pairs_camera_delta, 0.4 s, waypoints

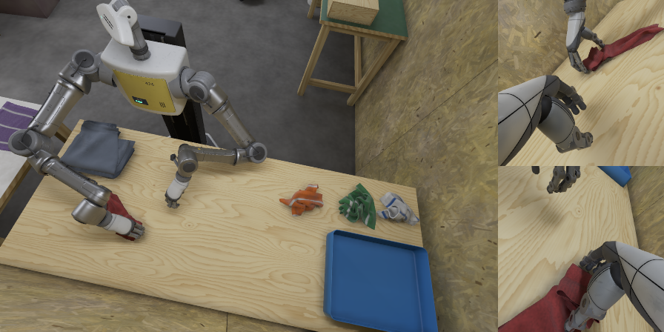R -544 272 1063, -24 35 91, 91 41 8, 99, tips 9 -6 134, 25 109 135, 7 109 135, -11 109 132. L -336 143 1094, -8 42 90, 53 -75 39, 43, tips 14 -21 134, 25 -80 135, 6 -81 135, -11 -81 131. Base. Camera 1150, 8 -42 -90

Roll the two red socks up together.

R: position x=-4 y=-34 z=-51 rotation rx=-6.9 ry=+15.6 rz=+12.7 thumb thumb_x=+0 thumb_y=+0 thumb_z=+0 index index_x=-1 index_y=+0 index_z=-1 middle middle_x=+0 middle_y=+1 middle_z=+0 ring ring_x=+0 ring_y=-1 ring_z=+0 | L: position x=+0 y=+0 z=+0 thumb thumb_x=+0 thumb_y=+0 thumb_z=+0 index index_x=+0 index_y=+0 index_z=+0 middle middle_x=+0 middle_y=+0 middle_z=+0 ring ring_x=+0 ring_y=+0 ring_z=+0 | base forward=+0 left=+0 turn_left=+0.0
